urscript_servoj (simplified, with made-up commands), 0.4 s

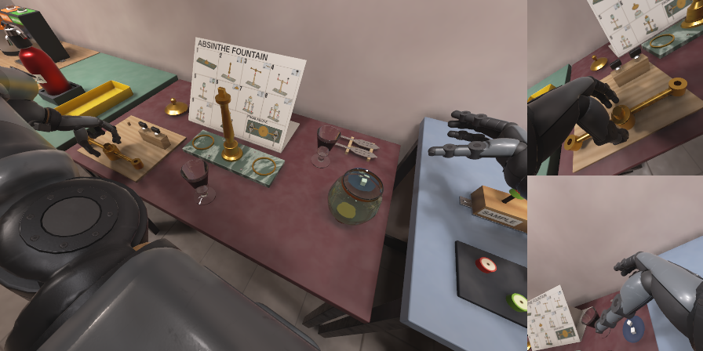R joints 21 61 -14 113 -103 31 -113, 578 -96 270, 22 91 -34, 97 -21 7, 96, tips 17 -13 122, 29 106 124, 6 107 125, -18 107 121. L joints 76 106 -139 48 -165 -62 -80, 276 759 57, 1 -18 -98, -100 -7 0, 55, tips 17 -11 123, 27 -82 124, 6 -83 125, -13 -41 67. Torso joints 512. Camera 115 40 541, 53 33 -78, 53 -85 0
right: servoj([0.3711, 1.0723, -0.2360, 1.9653, -1.8030, 0.5410, -1.9751])
right: rq_move(0)
right: set_thumb([0.017, -0.013, 0.122])
right: set_index([0.029, 0.106, 0.124])
right: set_middle([0.006, 0.107, 0.125])
right: set_ring([-0.018, 0.107, 0.121])
left: servoj([1.3192, 1.8520, -2.4278, 0.8301, -2.8778, -1.0798, -1.4020])
left: rq_move(108)
left: set_thumb([0.017, -0.011, 0.123])
left: set_index([0.027, -0.082, 0.124])
left: set_middle([0.006, -0.083, 0.125])
left: set_ring([-0.013, -0.041, 0.067])
set_torso([0.512])

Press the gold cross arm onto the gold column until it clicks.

left: servoj([1.3743, 1.8572, -2.4875, 0.8824, -2.8683, -1.0347, -1.4233])
left: set_index([0.027, -0.083, 0.124])
